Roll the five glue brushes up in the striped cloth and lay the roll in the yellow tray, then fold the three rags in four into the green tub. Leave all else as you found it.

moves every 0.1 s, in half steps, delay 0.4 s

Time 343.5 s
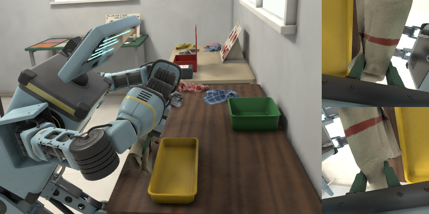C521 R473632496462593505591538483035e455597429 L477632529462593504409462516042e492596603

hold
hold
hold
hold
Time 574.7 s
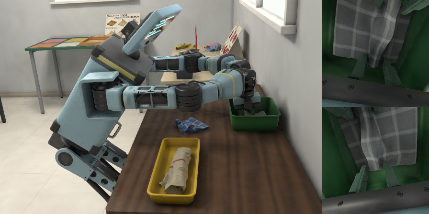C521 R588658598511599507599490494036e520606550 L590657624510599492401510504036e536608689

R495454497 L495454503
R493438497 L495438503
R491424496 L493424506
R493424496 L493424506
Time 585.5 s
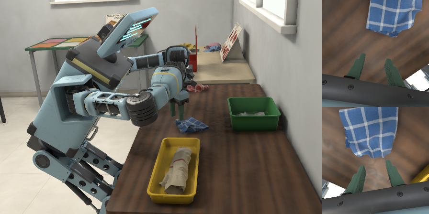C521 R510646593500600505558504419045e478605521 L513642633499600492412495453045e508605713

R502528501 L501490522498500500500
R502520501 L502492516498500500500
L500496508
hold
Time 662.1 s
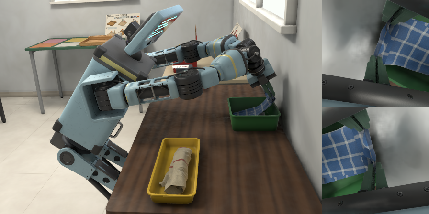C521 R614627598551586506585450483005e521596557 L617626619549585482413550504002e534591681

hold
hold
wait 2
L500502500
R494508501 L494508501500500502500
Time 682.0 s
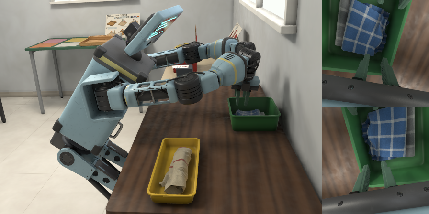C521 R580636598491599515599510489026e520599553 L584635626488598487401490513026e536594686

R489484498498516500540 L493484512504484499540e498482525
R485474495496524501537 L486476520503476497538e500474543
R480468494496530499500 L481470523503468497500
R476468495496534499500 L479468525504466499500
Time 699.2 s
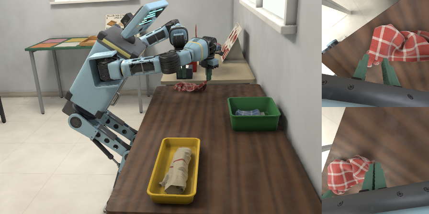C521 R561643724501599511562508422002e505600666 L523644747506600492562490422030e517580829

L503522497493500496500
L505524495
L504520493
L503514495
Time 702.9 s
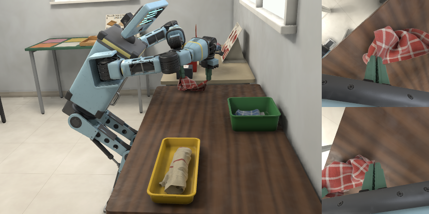C521 R561643724501599510560508421002e505600666 L524645749515596476552471420002e514583839

R496472482499536504500 L512470505501512504500
R496472482499538504500 L512468505500512502500
R496472482499536502500e491478490 L512468505500510502500
R496472484499536502500e492476492 L512470507501510504500
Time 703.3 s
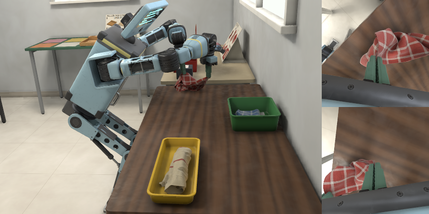C521 R561637721501600510540509409002e504597664 L526639750511596475547473416002e513581841

R496470484499536504500 L512470505501512504500
R496472484499536504500 L510470506503512503500
R496470484499536504500 L512468505503512503500
R494472485499538502500 L512468505501512504500
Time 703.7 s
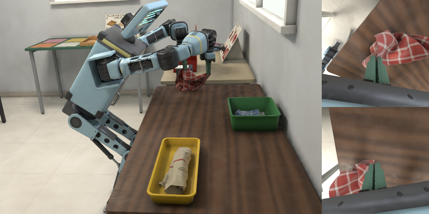C521 R560631717501600509514509401002e503594662 L529632751507597475540474412002e512581842

R493472487499538502500 L512470505501510504500
R493470487501536504500 L513470503501510504500
R493470487501536504500 L513470503500512502500
R491472488499536502500 L515470503502512500500
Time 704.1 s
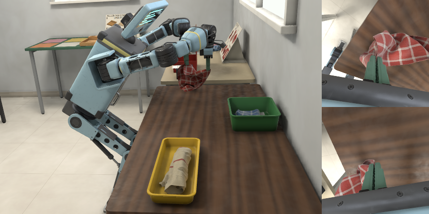C521 R559625714501600508487508401002e501590661 L531625752502597476533476409002e512580841

R489470490496536501500e491474496 L515468503501510498500e496484491
R489470490499536502500e488474495 L515468503501510496500
R488470493499536502500 L517470502501510496500
R488472493499536502500 L519470502501510498500
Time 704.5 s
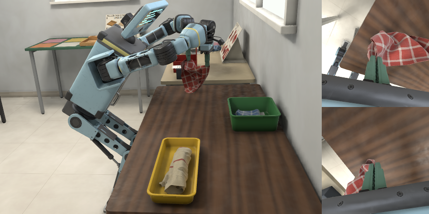C521 R558619711501600507460507409002e500586660 L534619753497597476526477406002e512579840

R488472493499536502500 L519470502500510498500
R488468493499538502500 L517468502500510498500
R486468493499538502500 L515468503501510498500
R486470493498536500500 L517470502501512498500
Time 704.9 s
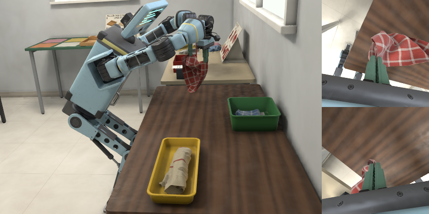C521 R555612709501600506436505423002e498581659 L537612754498597477518478404002e512576838

R488470493498536500500 L517470502501512498500
R488470493499536502500 L517470502501510496500
R486470495499536502500 L516470500501510496500
R486470493499536502500e488478501 L517470502501510498500
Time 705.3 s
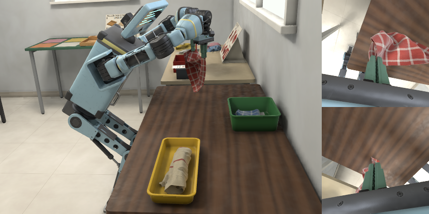C521 R552605707501600504417503444002e496578659 L541605754497597477510478403002e512574835

R486470493499536502500e486474501 L519470502500510498500
R488470493499536502500 L519468502500510498500
R488470493498538500500 L517468502501510498500
R486472493498536500500 L516470500501510498500
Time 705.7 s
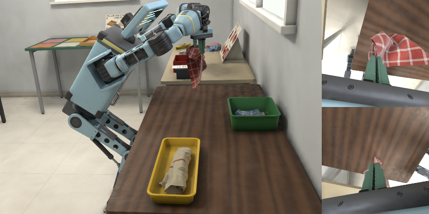C521 R550599706501600502405502468002e495574659 L545598755498598478501478402002e512572831

R488476495499528502500 L513476501501508498500
R493482496499520502500 L508484500501506498500
L506492501500504498500
R500498500500504500500
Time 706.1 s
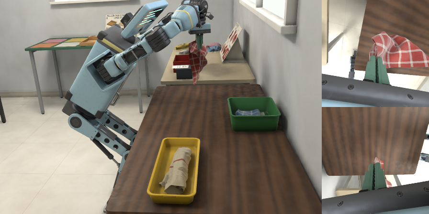C521 R547592704501600501400501495002e492569659 L549592755497598479493479403002e512570827

hold
R500500500
hold
hold
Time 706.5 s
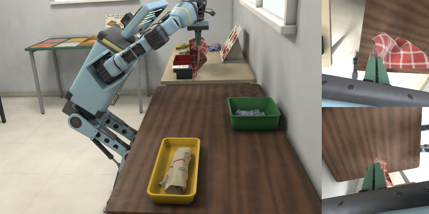C521 R545588703500600500401500511002e491567660 L551588755498598479488479403002e512569823

hold
hold
hold
hold
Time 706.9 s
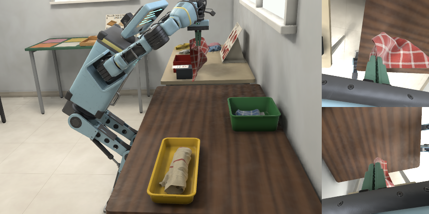C521 R545588703500600500401500512002e491567660 L551588755498598479488479403002e512569823

hold
hold
B500499500
B500497500
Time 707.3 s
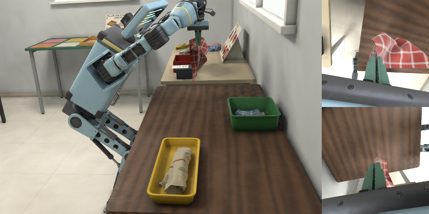C521 R545588703500600500401500512002e491567660 L551588755498598479488479403002e512569824

B500494500
B500491500
B500488500
B500486500
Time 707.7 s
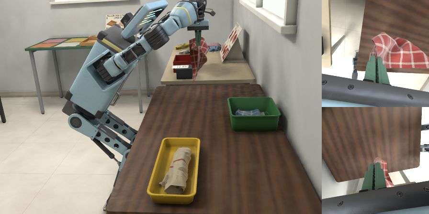C521 R545588703500600500401500512002e491567660 L551588755498598479488479403002e512569823

B500483500
B500479501
B500476501
B501474500
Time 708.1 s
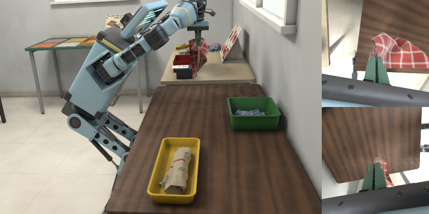C521 R545588700500600500401500512002e490567656 L551588752498598479488479403002e512569820

B501472500
B500470501
B500468501
B500466500
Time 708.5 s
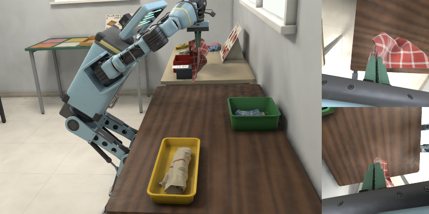C521 R544588691500600500401500511002e490567648 L549588743498598479488479403002e510569812

B500465500
B500464501
B501463501
B501461500
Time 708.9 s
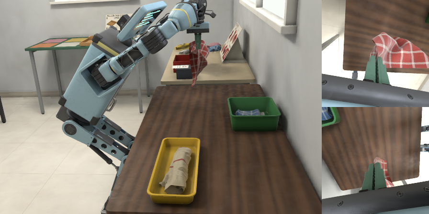C521 R542588679500600500401500511002e488567635 L548588731498598479489479403002e509569799

B500461500
B500461501
B500460501
B501460501
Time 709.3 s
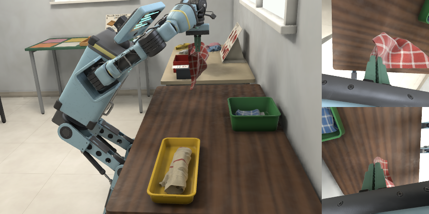C521 R540588663500600500401500511002e487567620 L546588716498598479489479403002e507569783

B501461500
B500462500
B500462500
B500463501
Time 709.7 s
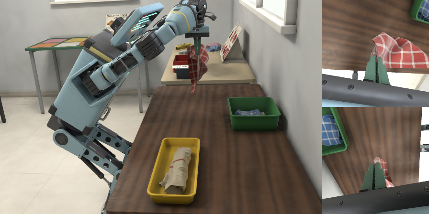C521 R538588646500600500401500511002e485567603 L544588699498598479489479403002e505569767

B500465501
B500467501
B501468500
B501470500
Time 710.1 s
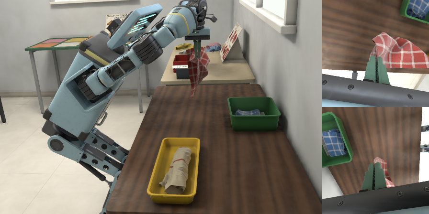C521 R537588630500600500401500511002e483567586 L542588682498598479489479403002e503569750

B500472500
B500475501
B500478501
B500480500
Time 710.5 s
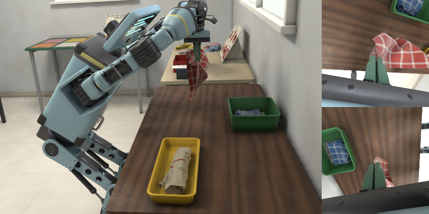C521 R535588615500600500401500511002e481567571 L540588668498598479489479403002e501569735

B500482500
B500485500
B500488500
B500491500
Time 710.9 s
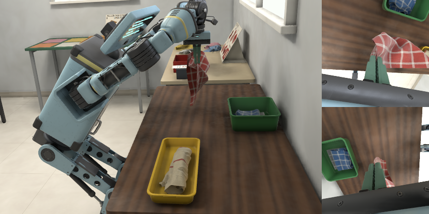C521 R534588604500600500401500510002e480567560 L539588657498598479489479403002e500569724

B500494500
hold
hold
hold
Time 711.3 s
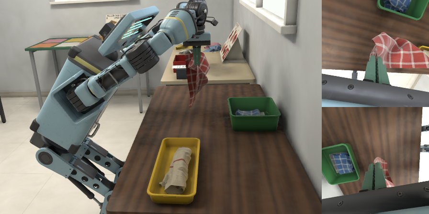C521 R533588597500600500401500511002e479567554 L538588650498598479489479403002e499569718

hold
hold
R516508496 L516508496502500500500
R534518494 L534518494
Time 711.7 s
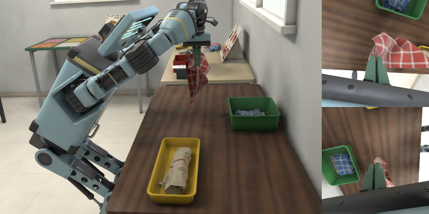C521 R533588596500600500401500511002e479567552 L538588648498598479489479403002e499569716

R549536490500502500500 L552536492504502501500
R549550490 L553550491506502501500
R523566494 L525566494506500499500
R490576500 L491576498e510528535
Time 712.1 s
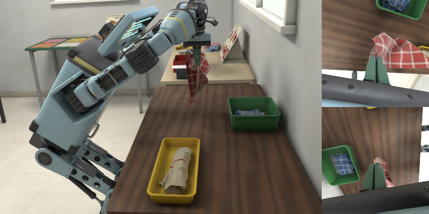C521 R534589596500600500401500510002e480567553 L539588648498598479489479403002e499569715

R468578503e492530442 L468580503502500500500
R458576504 L458578506
R454576505 L456576504502502500500
R452576505 L454574505
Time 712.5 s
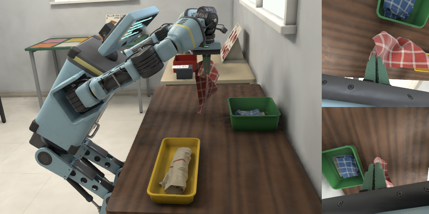C521 R543599594499600500401499511002e484573554 L548599646498599483489483402002e502574710

R450570506 L450570506502500500500
R448568506 L446568507504500501500
R446568507e488522468 L446568507504500501500e496518528
R446570507 L446570507504500501500
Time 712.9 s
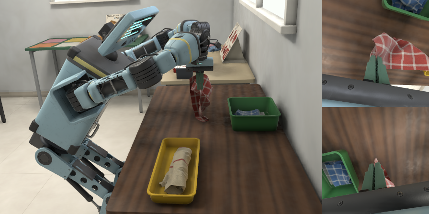C521 R534616595500600500401500511002e482580542 L540616647498599484488484402002e503581721

R444566507500502500500 L444568507504500499500
R442562508 L442564508
R436558509 L438562507504500499500
R434550507 L438556507506500501500e500512510
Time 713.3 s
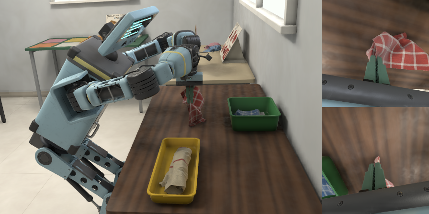C521 R523632596500600500401500511002e479586534 L529631649498599487489487402002e503586728

R442536508e491504488 L446544507e500506502
R450524508e484450500 L454534507504500501500
R455518509500498502500e476398518 L458528506504500499500
R456518506e469378532 L458526506504502499500
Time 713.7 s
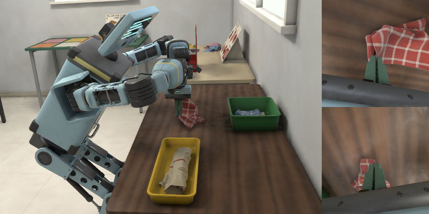C521 R510645598501600500401501512002e477592528 L517646650499599490489490401002e503591732

R460516503e469390542 L462524503
R471512501500502500500e475422535 L472520503502500501500
R487506499 L486510501
hold
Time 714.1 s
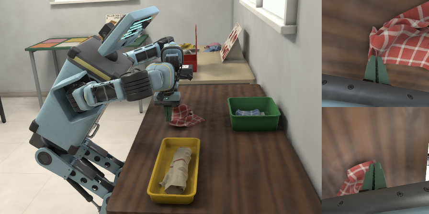C521 R499652600500600500401500511002e474582528 L506654651499600493489493401002e503592733

R500500500
hold
L500506500504500499500
L500516498510500498500
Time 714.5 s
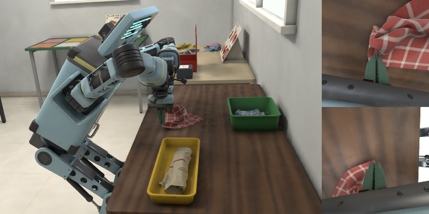C521 R493655600500600500401500512002e469566535 L500658652499600495489495401002e504593732

L498516499510500498500
L498510500
hold
hold
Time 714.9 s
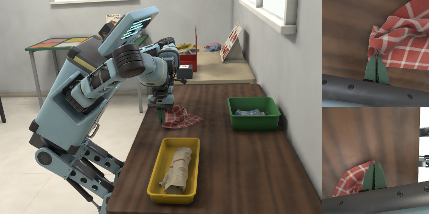C521 R493655600500600500401500512002e469566535 L500658652499600496488496401002e504593731

hold
hold
L499504506500500500534
L500504510
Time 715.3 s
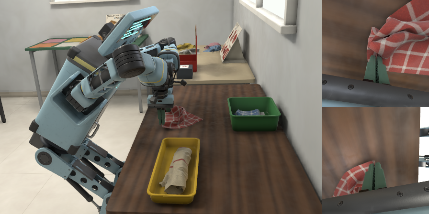C521 R493655600500600500401500512002e469566535 L500660652500600500488500401002e505593728

L501504514
L501504514
L501504514
L501502514
L502492508
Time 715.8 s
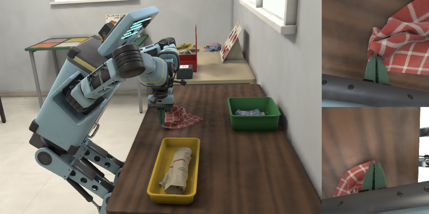C521 R493655600500600500401500512002e469566535 L500660653501600499488499401002e505593730

L500482502
L499474494
L500474490
L498484484
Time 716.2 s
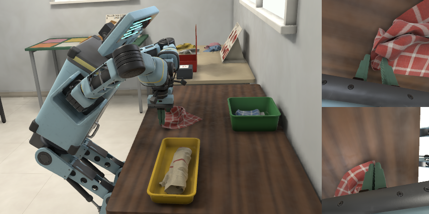C521 R493655600500600500401500512002e469566535 L500660656500600500488500401032e504594732

L497494480
L499498486
hold
hold
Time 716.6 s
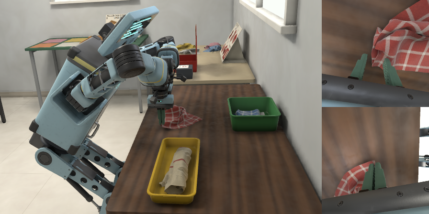C521 R493655600500600500401500512002e469566535 L500655654501600500488500401036e503592732

hold
L497502495
L493502487
L489502478e506494472
L488502474e506494466
